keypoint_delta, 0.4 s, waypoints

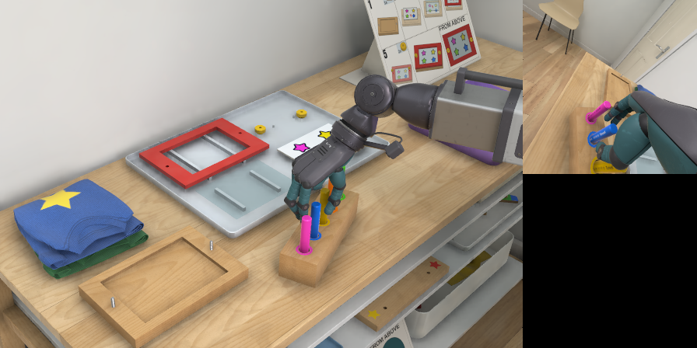R 117 733 958, 0 100 0, -90 0 -43, 38, tips 15 21 122, 23 74 123, 6 74 123, -9 31 78, -18 32 70. Base. Camera 842, 2 56 83, 100 -3 0

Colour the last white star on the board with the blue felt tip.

R499536500497499498505499502t500500500i500500500m500500500r500500500l501500500
